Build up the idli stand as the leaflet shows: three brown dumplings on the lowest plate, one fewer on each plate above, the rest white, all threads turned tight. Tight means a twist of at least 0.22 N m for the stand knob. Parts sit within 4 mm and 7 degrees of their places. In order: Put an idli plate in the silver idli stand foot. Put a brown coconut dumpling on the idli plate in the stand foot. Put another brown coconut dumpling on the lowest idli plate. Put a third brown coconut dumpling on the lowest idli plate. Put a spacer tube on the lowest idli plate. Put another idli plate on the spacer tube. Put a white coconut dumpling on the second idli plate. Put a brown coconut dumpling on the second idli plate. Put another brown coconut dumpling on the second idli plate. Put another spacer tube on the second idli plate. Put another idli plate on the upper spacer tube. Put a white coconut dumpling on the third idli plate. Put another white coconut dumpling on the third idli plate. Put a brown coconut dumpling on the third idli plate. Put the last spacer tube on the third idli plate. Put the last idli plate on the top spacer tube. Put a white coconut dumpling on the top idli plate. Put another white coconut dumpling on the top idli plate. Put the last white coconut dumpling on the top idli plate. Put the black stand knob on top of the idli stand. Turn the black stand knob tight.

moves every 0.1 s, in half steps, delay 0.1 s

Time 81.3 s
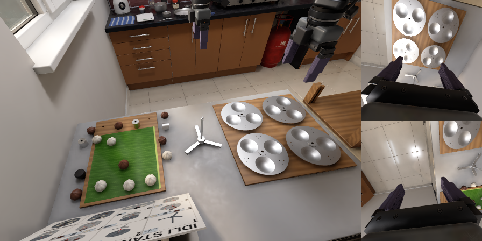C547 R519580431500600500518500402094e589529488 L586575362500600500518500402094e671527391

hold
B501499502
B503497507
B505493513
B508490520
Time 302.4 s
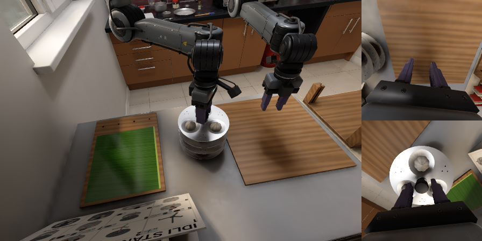C547 R517608350500600500457500410047e457549403 L578612362500600500600500496042e562551450

R499486503501502502500
R492470502501500502500e461500475
R476452496500492500500e437500471
R451450495500478500500e426500476
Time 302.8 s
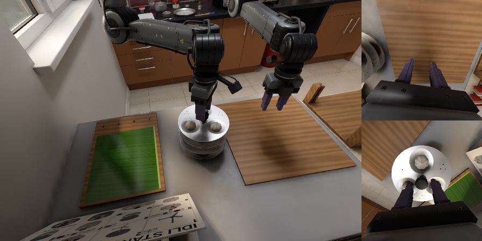C547 R515601350500600500459500409047e449548398 L578612362500600500600500496042e562551450

R419474488502464499500e422504505
R394500487502452499500e426506540
R383514488500448500500
R386516485500448500500
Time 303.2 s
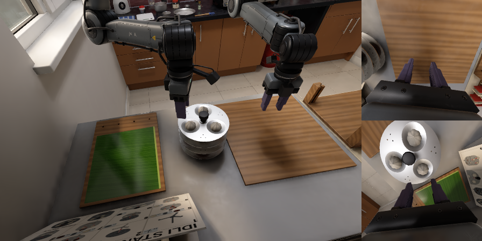C547 R494599348500600500491500400047e433549404 L578612362500600500600500496042e562551450

R395514485500452500500
R412510489500460500500
R439508494501472502500
R466506494499484503500
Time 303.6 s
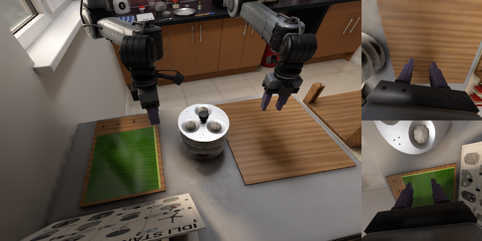C547 R474601345500600500522500402047e429550416 L578612362500600500600500496042e562551450

hold
hold
R500500500
hold
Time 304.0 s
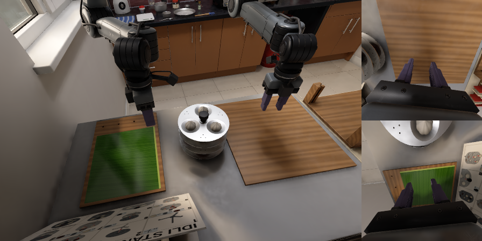C547 R473602345500600500524500403047e428550416 L578612362500600500600500496042e562551450

hold
hold
hold
hold
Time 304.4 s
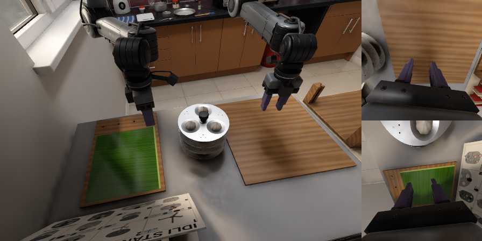C547 R473602345500600500524500403047e428550416 L578612362500600500600500496042e562551450

hold
hold
